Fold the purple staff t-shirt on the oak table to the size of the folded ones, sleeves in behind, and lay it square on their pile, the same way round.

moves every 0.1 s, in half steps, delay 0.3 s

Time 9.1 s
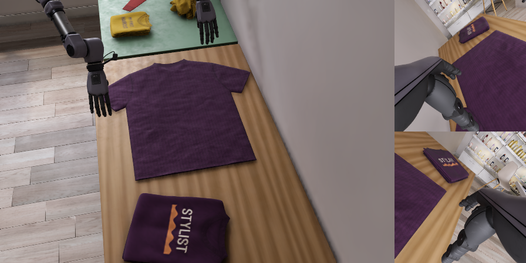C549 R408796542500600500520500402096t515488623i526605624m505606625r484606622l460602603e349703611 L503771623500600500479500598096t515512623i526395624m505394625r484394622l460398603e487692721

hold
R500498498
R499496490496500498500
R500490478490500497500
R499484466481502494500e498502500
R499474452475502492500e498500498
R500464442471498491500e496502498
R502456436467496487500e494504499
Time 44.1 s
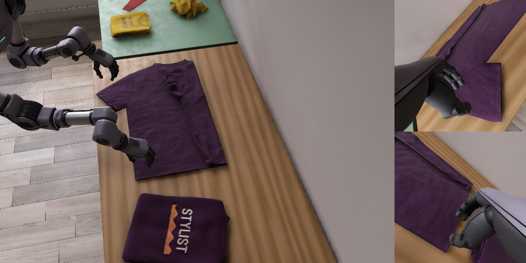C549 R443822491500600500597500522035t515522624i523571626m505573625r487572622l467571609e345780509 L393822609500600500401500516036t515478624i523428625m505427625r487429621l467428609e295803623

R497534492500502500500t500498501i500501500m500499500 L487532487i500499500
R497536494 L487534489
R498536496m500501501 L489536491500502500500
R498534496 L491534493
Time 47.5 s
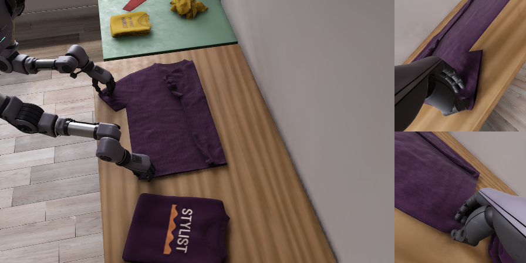C549 R444841488501600500598499521016t515531625i522562625m505562625r488563622l468564609e345780506 L389841604500600500402500518018t515471624i522437625m505438625r488435621l468436609e285801615

R500508500t500506499i500495500m500496500r500495500l501496500 L502506500t500495500i500505500m500505500r500504500l501505500
R502508502t500506500i500495500m500495500r500495500l501496500 L502506500t500495500i500505500m500505500r500504500l501505500
R502508502t500506499i500495500m500495500r500495500l501496500 L504506498t500494500i500505500m500505500r500504500l501505500
R500508500t500506499i500495500m500496500r500495500l501496500 L504506498t501494500i500505500m500505500r500504500l501505500
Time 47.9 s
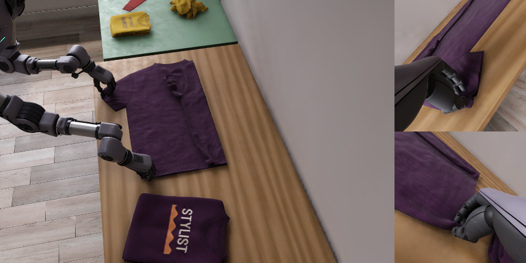C549 R446841488501600501598499521006t515536625i521557625m505558625r488558622l469560609e347778505 L391841604500600500402500518009t515467625i521442625m505443625r488439621l469441609e287801615

R500508500t500503499i500495499m500495500r500495500l501496500 L504506498t501494500i500505500m500505500r500504500l501505500
Ri500494499m500495500r500495500l501496500 Lt501493499i500505499m500505500r500504500l501505500
R498506500m500495500r500495500l501496500 Lt501492499i500505499m500505500r500504500l501505500
Rt500506499i500497500m500497500l501495500 L496506500t501488496i500505498m500502498r501506500
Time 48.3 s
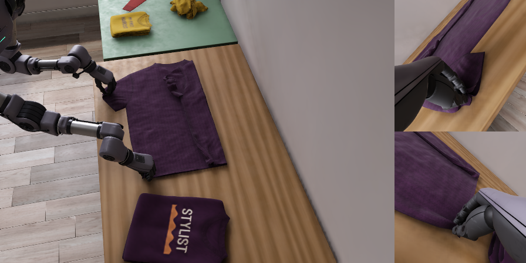C549 R447841489500600500598499521001t515536626i521551626m505553625r489552622l470555609e348776505 L392841604500600500402500518000t514462625i521448626m505448626r488444621l471447609e288802615

Rt501519494i499493497m500497498 L496506500t503475490i499512495m500505496r501507500
Rt503531487i499487494m500494496 Lt505465483i498519492m500509495
Rt505540482i499482492m500491495 Lt505466483i498520491
Rm500490495
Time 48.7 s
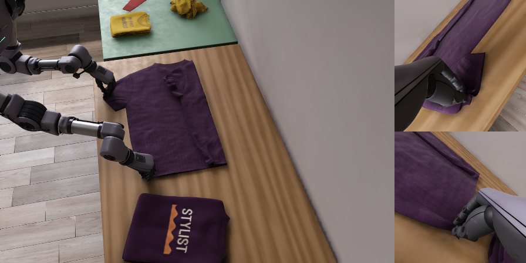C549 R447841489500600500598500521000t515535626i521549625m505550626r489547622l471550609e349776505 L392841604500600500402500518000t514459625i521449626m505450625r489451622l472452609e289802615

Rt505539482 Lt506472485m500509495
hold
hold
L498504500500500500500
L498502500
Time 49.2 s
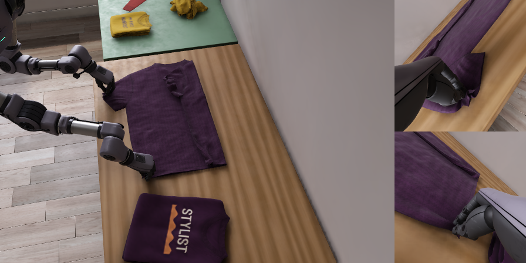C549 R447841489500600500598500521000t515537626i521549625m505551625r489547622l472549609e349776505 L392841604500600500402500518000t513453623i521451625m505450625r489454621l472452609e288802615

R498504500 L500496500
R498500500 L502488500500498500500
R500494500 L506480501
R502490500498502500500 L506474501500498502500
R506486501 L508470503500498502500
R504484502 L508470501500496502500
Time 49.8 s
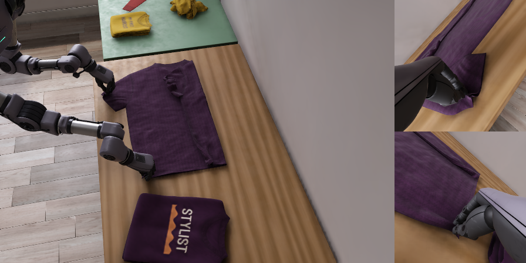C549 R447840489500600500598500521000t514537626i521549625m505551626r489547622l472549609e349776505 L392838604500600500401500517000t513453623i521451625m505450626r489454621l472452609e289802614

R504484500 L508472501
R504488500 L506476501t503493498i500505498m500503498r500496500l499497500
R504490500 L506480501500498500500l499496500
R502494500 L504486502
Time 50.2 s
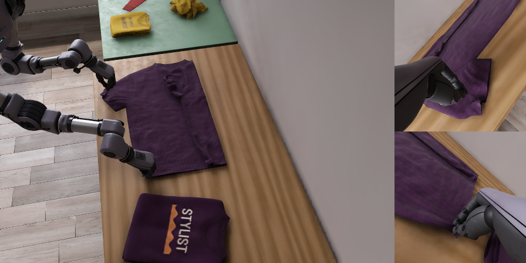C549 R448837489500600500598500520000t514537626i521550625m505551626r489547622l472549609e349776506 L394832604499600500401499515000t513453623i521451625m505450626r489454621l472452609e293803613

Lt502494497i500505498m500502499
Lt501500499i500502499m500501500r500499500
Lt501501499i500501499m500501500
R500500500 Lm500500499
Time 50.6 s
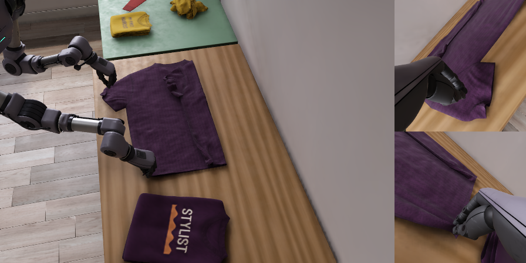C549 R448835489500600500598500520000t514537625i521550625m505551626r489547622l472549609e349775506 L395829604499600500401499514000t513454623i521448626m505449626r489450621l471448609e295803613

Lm500499500
L500502500t500501500i500499501m500497501r500498501l500498500
L500504500t500512501i501489502m500490501r499491501l499493501
L500506500t500525501i502480501m500479502r498480501l496483501
L498508500t500527501i502479500m500478501r498478500l496480500
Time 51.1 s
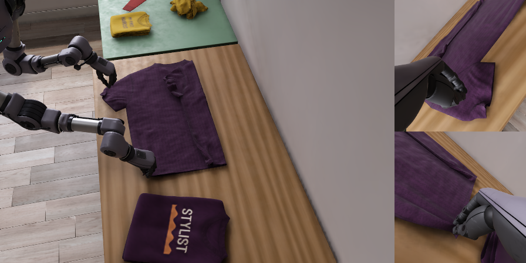C549 R448835489500600500598500520000t514537625i521550625m505551626r489547622l472549609e349776506 L395829604499600500401499514000t514456623i521448626m505449625r489449621l471448609e295803613

L498508500i502483498m500487499
L500508500m500491499r499491499l498492499
L500510502500500498500t501503500m500496499l499494499
L500510502t501500500i500499499
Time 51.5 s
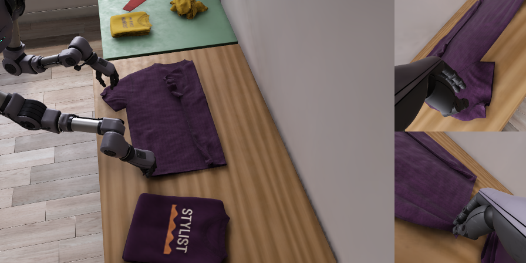C549 R448835489500600500598500520000t514537625i521550625m505551626r489547622l472549609e349776506 L395830605499600500401499514038t514480624i523428627m505427627r487428622l467430610e294803614

L498510502
L500510500
L500512500500500498500i500501499m500501499
L498512502i500501500
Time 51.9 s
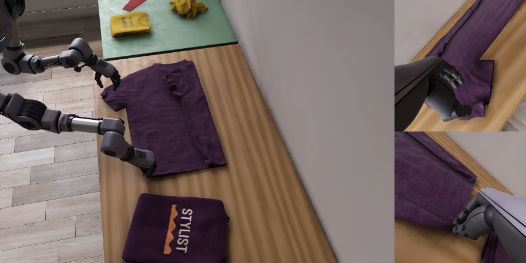C549 R448836489500600500598500520000t514537625i521550625m505551626r489547622l472549609e349776506 L395832605499600500401499514048t514485624i523422626m505422626r486423622l465422609e293803615

L498512502
L500512502500500498500
L500512500
L498514500
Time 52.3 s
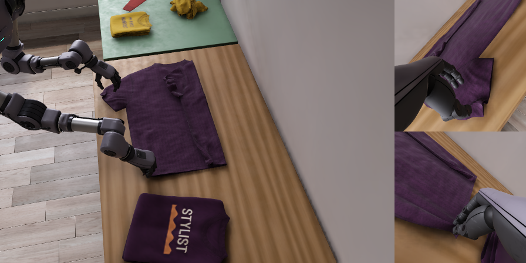C549 R448835489500600500598500520000t514537625i521550625m505551626r489547622l472549609e349776506 L394835605500600500401500514046t515484624i523423625m505423625r486423622l465422609e292803616

L498514502500500498500
L498514502
L498510500
L500506500
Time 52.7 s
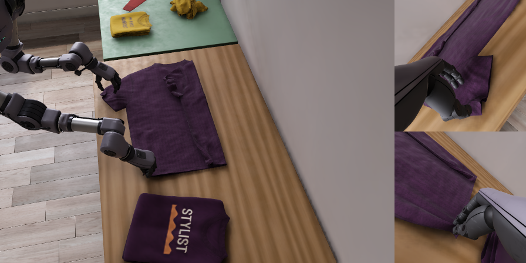C549 R448835489500600500598500520000t514537625i521550625m505551626r489547622l472549609e349776506 L394838605501600500401501514046t515484624i523423626m505423625r486423622l465422609e290802617

hold
hold
hold
hold
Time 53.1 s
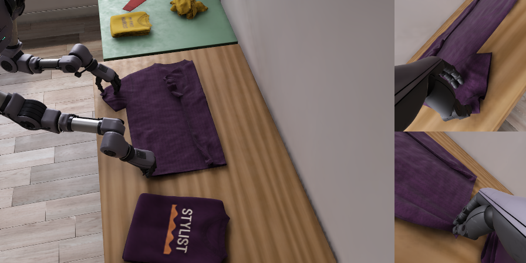C549 R448835489500600500598500520000t514537625i521550625m505551626r489547622l472549609e349776506 L394840606502600500401502514046t515484624i523423626m505423625r486423622l465422609e290802617

hold
L500504500
L500506500
L500508500
L500508500
L500506500
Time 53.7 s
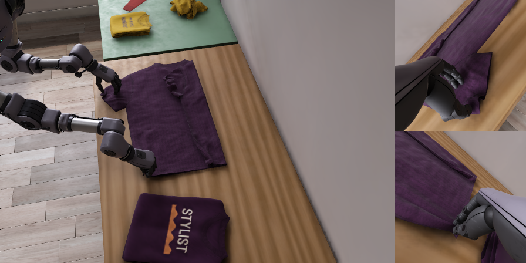C549 R448835489500600500598500520000t514537625i521550625m505551626r489547622l472549609e349776506 L394840606502600500401502514046t515484624i523423626m505423625r486423622l465422609e290802617

L498508500
Lt500499501m500499501
Li500499500
Lt501498501
L498508498
hold
Lm500499500
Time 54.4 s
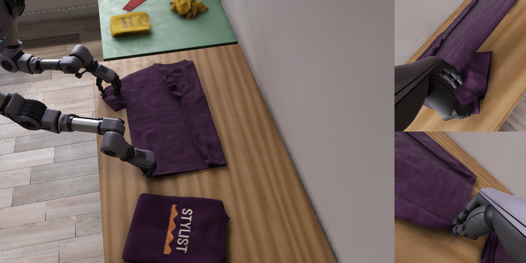C549 R448836489500600500598500520000t514537625i521550625m505551626r489547622l472549609e349775506 L394841606502600500401502514046t515484625i523423625m505423626r486423622l465422609e290802617

Lt501498500m500501500l500502500
L500508500t500495500i500504500m500505500r500504500l501505500
L502506500t500494500i500505500r500505500l501506500
L504506498i500505500m500505500l501506500
L506506497t500494500i500505500m500505500r500505500l501506500
L506506497t501493499i500505500m500505500r500505500l501505500
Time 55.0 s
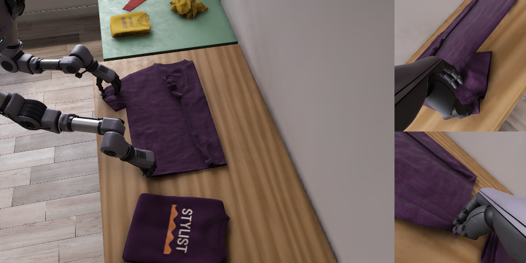C549 R448836489500600500598500520000t514537625i521550625m505551626r489547622l472549609e349776506 L395841606501600500401501514044t515484625i523424625m505425625r487424622l466425609e290802617

L506506497i499505500m500505500r500505500l501505500
L506504497t501493500i499506500m500506500r500505500l501504500
L504504500t500495500i499506500m500505500r500505500l501504500
L504506500t500495500i499506500m500505500r500505500l501504500
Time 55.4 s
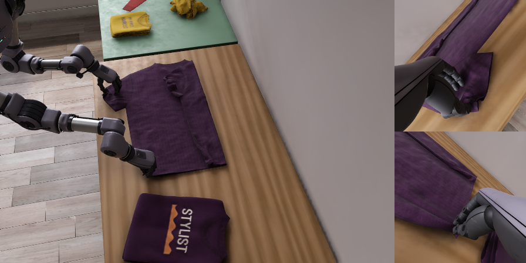C549 R448835489500600500598500520000t514537625i521550625m505551626r489547622l472549609e349776506 L396841605502600500401502514031t515477624i522431626m505432625r487431622l468433609e292803617

L504506500t500494500i499506500m500506500r500505500l501504500
L504506500i499506500m500505500r500505500l501504500
L504506500t500494500i499506500m500506500r500505500l501504500
L504508500t500494500i499507500m500506500r500505500l501504500
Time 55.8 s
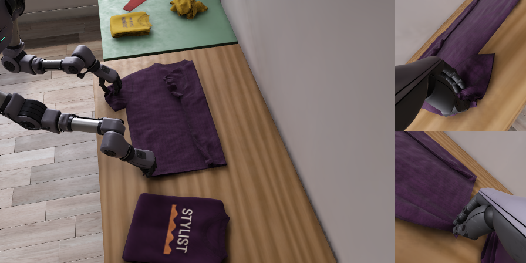C549 R448835489500600500598500520000t514537625i521550625m505551626r489547622l472549609e349776506 L397841605502600500401502514021t515473625i522437626m505437625r488437622l469437609e293803617

L504508500t500494500i499507500m500506500r500505500l501504500
L502506500t500494499i499507499m500506499r500505500l501504500
L502506500t500493499i499507498m500506499r500505500l501504500
Lt501493499m500506499r500505500l501504500
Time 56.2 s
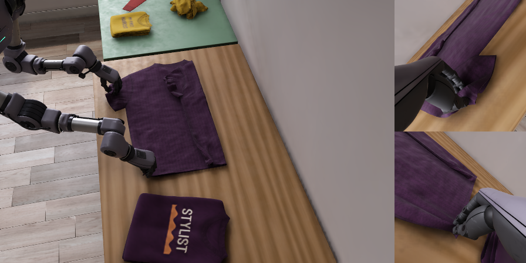C549 R448835489500600500598500520000t514537625i521550625m505551626r489547622l472549609e349776506 L399841605502600500401503514007t515467625i521444626m505444626r488443622l470442609e294803617

Lt501498500m500505500r500505500l501504500
L498508500t501492498m500502499r500505500l501505500
Lt502483494i499509497m500504497
Lt503475490i499513495m500506496
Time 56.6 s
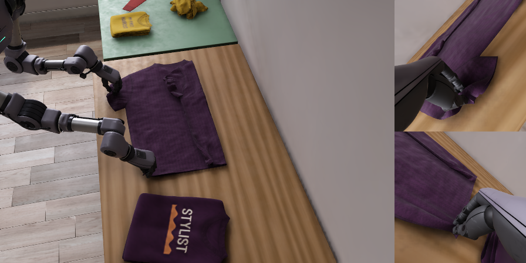C549 R448835489500600500598500520000t514537625i521550625m505551626r489547622l472549609e349776506 L400841605502600500401502514001t514465625i521449626m505449626r489449622l471447609e295804617

Lt503475490
L498506500
hold
hold
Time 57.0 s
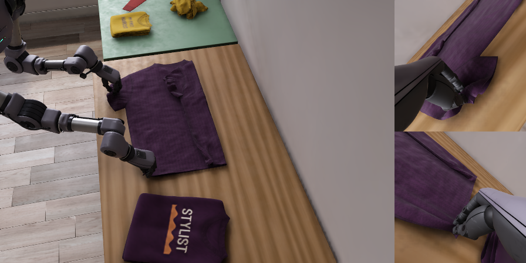C549 R448835489500600500598500520000t514537625i521550625m505551626r489547622l472549609e349776506 L400841605502600500401502514000t514464625i521449626m505449625r489453622l472451609e295804617

R500500500 L500498500
L502490500500498502500
R502498500500500502500 L508478501500498502500
R502496500 L512468503500496504500
R504494502 L517460504501496506500
L517458504501496506500
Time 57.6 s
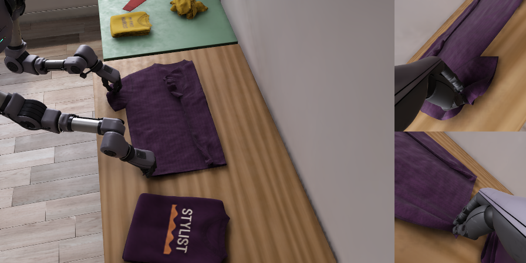C549 R448836489500600500598500520000t514537625i521550625m505551626r489547622l472549609e350775506 L400839605501600500401501513000t514464625i521449626m505449625r489453622l472451609e297804617

R504496500 L522456504501494506500
R504496500500500502500 L527454505501494506500
R504496500 L533454507501494506500
R504496502 L537458510501492508500
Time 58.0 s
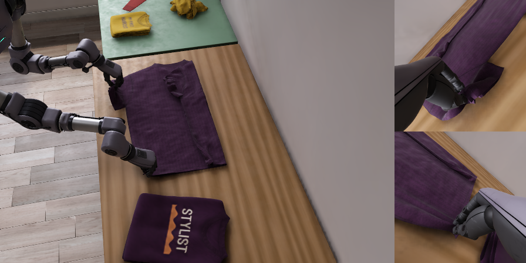C549 R449835489499600500598501520000t514537625i521550625m505551626r489547622l472549609e350774506 L404830606497600500400497509000t514464625i521449626m505449625r489453622l472451609e305805617

R502496502500498502500 L539462510501490508500
R504496500 L543466510501490506500
R504496500 L543470510501492506500
L539474510501494506500
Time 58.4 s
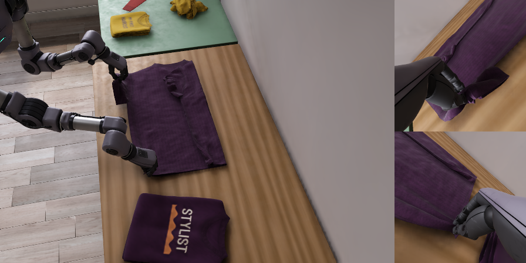C549 R449834489498600500598502520000t514537625i521550625m505551626r489547622l472549609e352773505 L410821608492600500400492504000t514463625i521449626m505449625r489453622l472451609e319806618

R500498502498500502500 L537478508500494504500
R502498500 L533482507500494504500
L525486506
R502498500 L519490504500496502500
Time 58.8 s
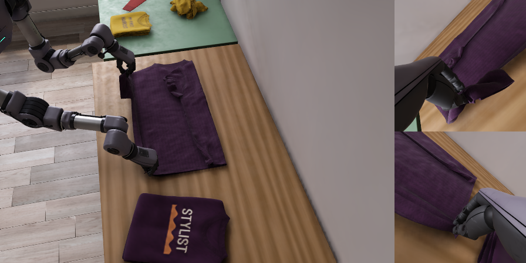C549 R450833489497600499598503521000t514537625i521550625m505551626r489547622l472549609e352771505 L420815610488599500401488498000t514463625i521449626m505449625r489453622l472451609e333804620

L508496503
hold
hold
hold
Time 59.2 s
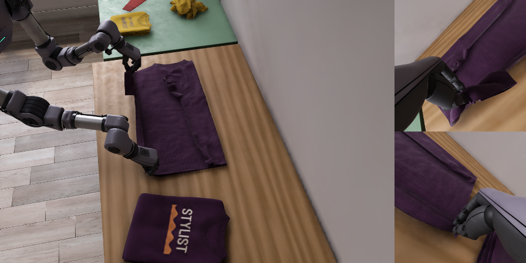C549 R450833489496600499598504521000t514538625i521550625m505551626r489547622l472549609e353771505 L424812611486599499401486495000t514463625i521449626m505449625r489453622l472451609e338802620

hold
hold
hold
hold
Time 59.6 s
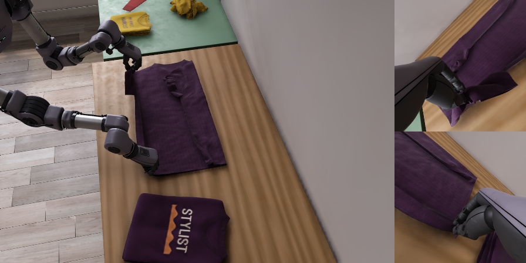C549 R450833489496600499598504521000t514538625i521550625m505551626r489547622l472549609e353771505 L424812611486599500401486495000t514463625i521449626m505449625r489453622l472451609e338802621

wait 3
B506503500
B518510500
B531516500
B537519500
B531516499
B518509499
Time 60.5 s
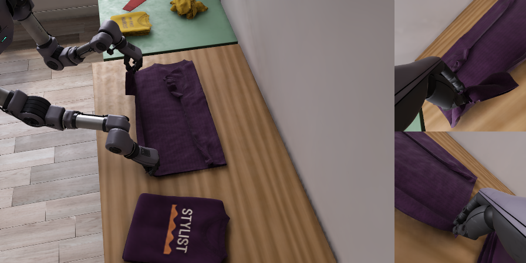C549 R454833490496600499598504521000t514538625i521550625m505551626r489547622l472549609e361771507 L428813612486599499401486495000t514463625i521449626m505449625r489453622l472451609e346802622

hold
hold
hold
hold
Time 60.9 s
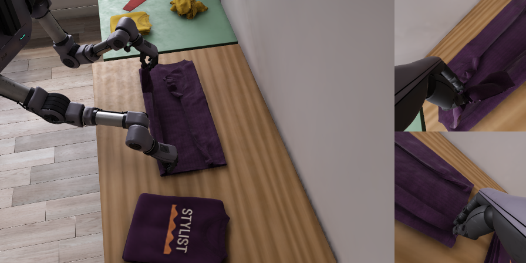C549 R469832493497600499598504521000t514538625i521550625m505551626r489547622l472549609e371770509 L443812614486599500401486495000t514463625i521449626m505449625r489453622l472451609e356802624

hold
hold
hold
hold
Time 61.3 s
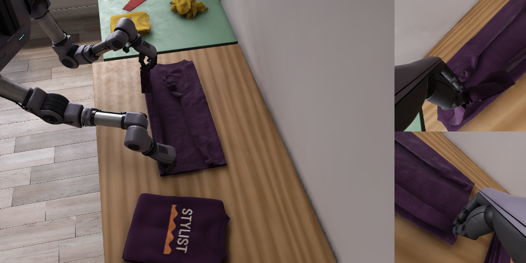C549 R468833492497600499598504521000t514538625i521550625m505551626r489547622l472549609e370771509 L441812614486599500401486495000t514463625i521449626m505449625r489453622l472451609e355802624

hold
L508502501500498502500
R500502500 L517506504500496502500
R502502500500500502500 L525508508498494504500
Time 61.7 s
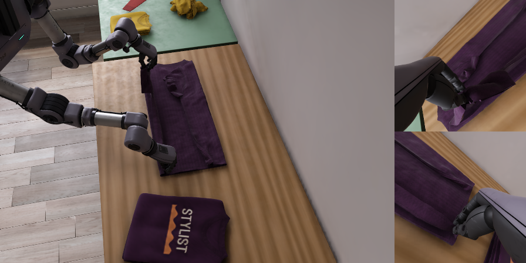C549 R468833492497600499598504521000t514538625i521550625m505551626r489547622l472549609e370771509 L441812614486599500401486495000t514463625i521449626m505449625r489453622l472451609e355802624

R502504500 L531510509498492504500
R502504500498500502500 L537514510499490506500
R500506500 L541518510499488506500
R502504502500500502500 L543522510501488508500
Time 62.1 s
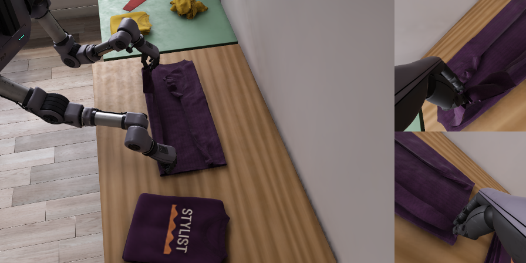C549 R468833492496600499598504521000t514538625i521550625m505551626r489547622l472549609e371769508 L445814615483599498402483492000t514463625i521449626m505449625r489453622l472451609e360801625

R502506502500500504500 L543526512499488508500
R504504500 L541530510499488508500
R502504500500500504500 L533534511499488508500
R500506500 L527538507499488508500
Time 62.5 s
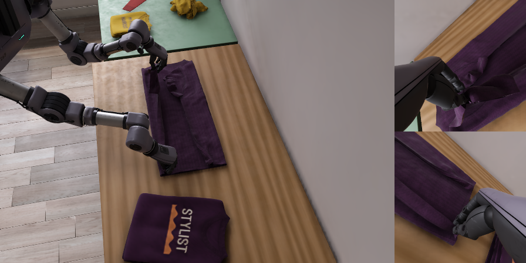C549 R468834493494600499598506521000t514538625i521550625m505551626r489547622l472549609e373767508 L454818617478597496404477484000t514463625i521449626m505449625r489453622l472451609e368797625

R502506500498500502500 L525538506499490508500
R500506502498500502500 L520536504499492506500
R502502502 L517530504499492506500
R500504500500500502500 L512526503498494504500
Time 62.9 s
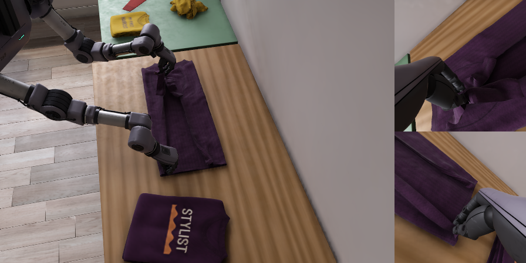C549 R468836492491600498597509520000t514538625i521550625m505551626r489547622l472549609e375763507 L462827619471595492408470475000t514463625i521449626m505449625r489453622l472451609e375794623

L508518503498496502500
L504510502
hold
hold
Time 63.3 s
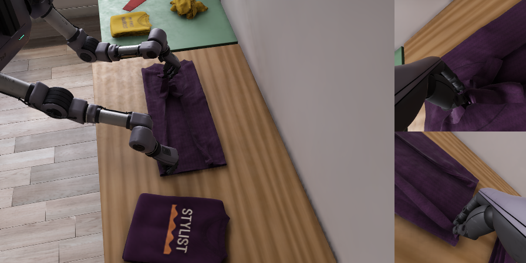C549 R468836493490599498597510520000t514538625i521550625m505551626r489547622l472549609e376760507 L464832619468594490410466472000t514463625i521449626m505449625r489453622l472451609e378792623

hold
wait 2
R502500500500500498500t505534484i499484492m500492495r500502500l500502500 L502500500502500498500t504479492i499511496m500505498r500498500l500498501
R504500502501500494500t502515493i500499499m500504499r499507500l498509501 L506502501501502494500t502493497i500495501m500494500r499493500l498490502
R504502502501500492500t501490499i502520502m500519500r498524501l495523501 L508502501503502492500t502512499i502481500m500483500r498476501l495475501
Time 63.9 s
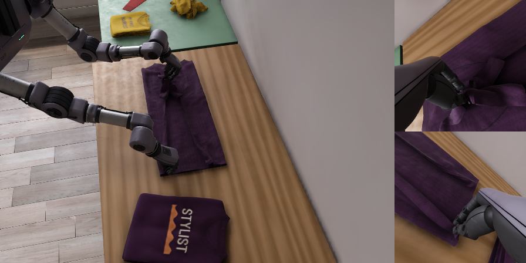C549 R468836493490599498597510520000t514538625i521550625m505551626r489547622l472549609e376761507 L465833620468594490410466471000t513463625i521449626m505449625r489453622l472451609e378792623

R504502502501500492500t501477500i502525500m500523500r498525500l495524500 L508502503503502492500t501521500i502476501m500478501r498475500l494473500
R506502501503500492500t501472500i502524498m500520499 L508500501501502494500t501523501i502479499m500484500r498481500l496482499
R508500501503500492500t500484500i501512498m500511500r499509499l498508499 L508500501503500492500t500513500i501487498m500489499r499491499
R506502501501500492500m500504500r499505500l499505500 L508500501503500492500t500504500m500495499r500495500l500498499
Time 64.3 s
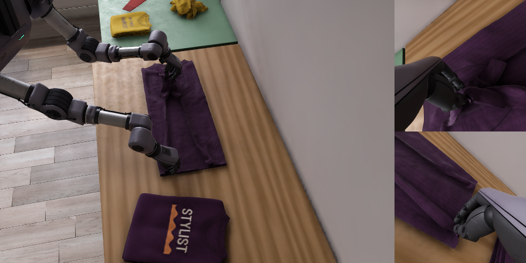C549 R469836493495600499598505521020t515532624i522566627m505567626r487567623l468568610e374764507 L466833620472596492408471472022t515472624i522435627m505434626r487433623l467430611e377793623

R506502499501500492500 L508500501503502492500i500498499
R506502501501500492500t500501500r500502500 L508500503503502492500r500498500
R510502501501500492500 L510498501503504490500
R508502501501500494500 L508498501501504490500
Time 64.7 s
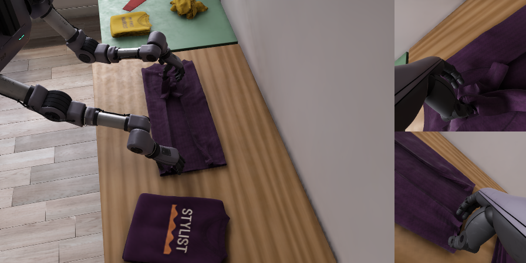C549 R471837493502600500598498521047t515515624i523578625m505578625r487577622l465578610e373766507 L469833620479598494406478472046t515484624i523422625m505423625r487423622l465422610e376794622

R508498501501500494500 L508496501501504490500
R506496501503500492500 L508492499503504490500
R504494502503500492500 L506490497503504492500
R500488502501500494500 L504488496503504492500
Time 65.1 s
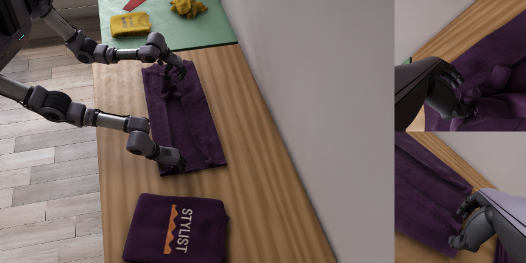C549 R473837494507600501598493521047t515516624i523578625m505578625r487577622l465578610e373766507 L471833621485599496405485474046t515484624i523422625m505423625r487423622l465422610e374795623

R500482504500498496500 L504484496501506492500
R499478506500496498500 L501480494501508492500
R499472506500496500500 L501476490501510492500
R497468506500494500500 L499474486501512494500
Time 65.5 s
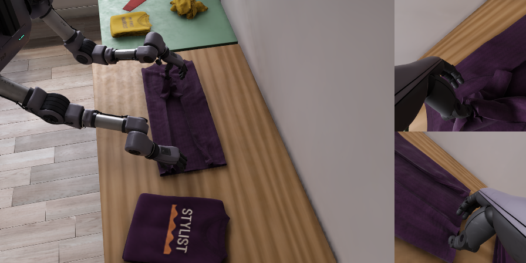C549 R474834494511599502597488521046t515516624i523578625m505578625r487577622l465578610e370770508 L472830620492600498403491478046t515484624i523422625m505423625r487423622l465422610e372795622

R495466507500494500500 L499472486501512494500
R493462507500494500500 L497470486501510494500
R493464507 L495472488500508496500
R494478505502498502500 L497482492500506498500
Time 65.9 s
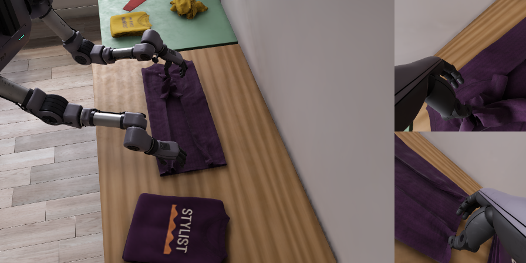C549 R473827495512599503596488525046t515516624i523578625m505578625r487577622l465578610e368773509 L472824617497600500401497486046t515484624i523422625m505423625r487423622l465422610e371796622

hold
R500498498500500500500
hold
hold
